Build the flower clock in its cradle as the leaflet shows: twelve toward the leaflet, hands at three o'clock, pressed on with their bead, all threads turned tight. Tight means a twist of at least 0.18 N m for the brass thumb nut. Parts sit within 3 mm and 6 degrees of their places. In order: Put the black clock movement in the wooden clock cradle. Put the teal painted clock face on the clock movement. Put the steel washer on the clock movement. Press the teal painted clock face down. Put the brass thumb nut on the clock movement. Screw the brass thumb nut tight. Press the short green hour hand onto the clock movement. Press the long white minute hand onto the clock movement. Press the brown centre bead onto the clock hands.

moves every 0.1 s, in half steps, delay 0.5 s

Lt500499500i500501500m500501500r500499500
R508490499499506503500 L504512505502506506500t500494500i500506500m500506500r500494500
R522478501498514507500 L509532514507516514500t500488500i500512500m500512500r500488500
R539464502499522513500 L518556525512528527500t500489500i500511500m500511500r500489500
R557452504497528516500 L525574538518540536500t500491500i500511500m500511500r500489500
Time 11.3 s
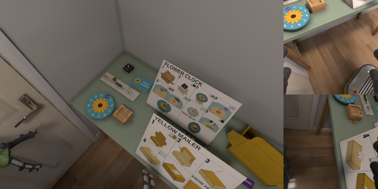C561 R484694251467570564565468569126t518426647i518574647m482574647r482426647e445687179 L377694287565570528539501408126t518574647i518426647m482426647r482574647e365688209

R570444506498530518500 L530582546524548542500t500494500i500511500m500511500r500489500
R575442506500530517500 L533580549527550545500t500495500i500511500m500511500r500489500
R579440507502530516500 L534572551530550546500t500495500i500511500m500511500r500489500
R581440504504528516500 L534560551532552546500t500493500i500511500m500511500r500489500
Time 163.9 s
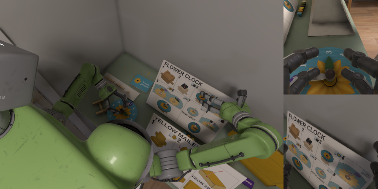C561 R569660332497557582600500504126t518426647i518574647m482574647r482426647e514674271 L463718347562553442432499427039t518528646i518473646m482473647r482527647e394676313

L516462473503458501500
L500480480502468499500
L494494487500480500500
hold
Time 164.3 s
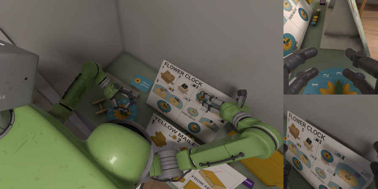C561 R569660332497557582600500504126t518426647i518574647m482574647r482426647e514674271 L477706344572556458450499414040t518528646i518472646m482472647r482528647e390676304

Le497528499
L500498500
hold
Le500514500
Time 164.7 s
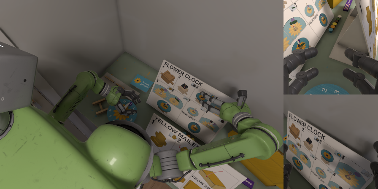C561 R569659331497557582600500504126t518426647i518574647m482574647r482426647e514674271 L481699340579557478474500404040t518528646i518472646m482472647r482528647e383675295

hold
hold
hold
hold
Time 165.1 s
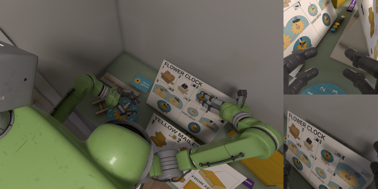C561 R569660332497557582600500504126t518426647i518574647m482574647r482426647e514674271 L480699340580557481477500403040t518528646i518472646m482472647r482528647e381676294

L497500499
L497502499
hold
hold
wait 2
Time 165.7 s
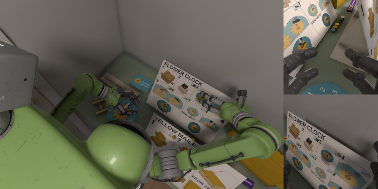C561 R569660332497557582600500504126t518426647i518574647m482574647r482426647e514674271 L481699340580557481477500403040t518528646i518472646m482472647r482528647e381677294

hold
hold
hold
hold
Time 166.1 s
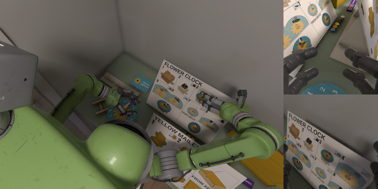C561 R569660332497557582600500504126t518426647i518574647m482574647r482426647e514674271 L480700340580557481477500403040t518528646i518472646m482472647r482528647e381677294

hold
hold
hold
hold
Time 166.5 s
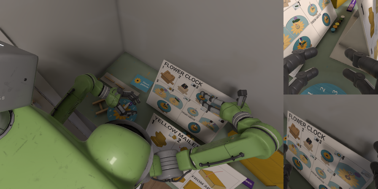C561 R569660332497557582600500504126t518426647i518574647m482574647r482426647e514674271 L481700340580557481477500403040t518528646i518472646m482472647r482528647e381677294

hold
hold
hold
hold
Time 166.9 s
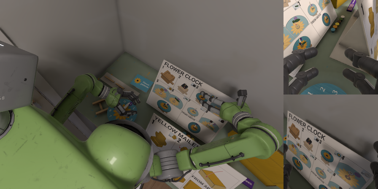C561 R569660332497557582600500504126t518426647i518574647m482574647r482426647e514674271 L481700340580557481477500403040t518528646i518472646m482472647r482528647e381677294

done
